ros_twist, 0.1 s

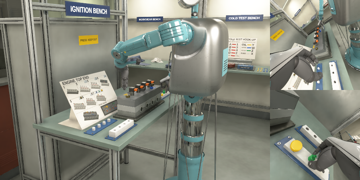R 358 -394 45, 0 0 -100, 100 0 0, 11, tips 15 28 124, 15 65 125, 6 43 74. L 270 397 265, 0 0 -100, -50 87 0, 32, tips 16 -23 124, 24 -70 125, 6 -70 125. Base. Camera -383 1492 572, 46 -85 -25, -88 -47 0

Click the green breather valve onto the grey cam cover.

right_twist: {linear: {x: 0.000, y: 0.000, z: 0.000}, angular: {x: 0.00, y: 0.00, z: 0.00}}
right_gripper: {position: 0.006}
right_thumb: {thumb_x: 0.002, thumb_y: 0.012, thumb_z: 0.000}
right_index: {index_x: 0.006, index_y: -0.018, index_z: 0.000}
right_middle: {middle_x: 0.000, middle_y: 0.000, middle_z: 0.000}
left_twist: {linear: {x: 0.000, y: 0.000, z: 0.000}, angular: {x: 0.00, y: 0.00, z: 0.00}}
left_gripper: {position: 0.032}
left_thumb: {thumb_x: 0.000, thumb_y: 0.000, thumb_z: 0.000}
left_index: {index_x: 0.000, index_y: 0.000, index_z: 0.000}
left_middle: {middle_x: 0.000, middle_y: 0.000, middle_z: 0.000}
cmd_vel: {linear: {x: 0.000, y: 0.000}, angular: {z: 0.00}}
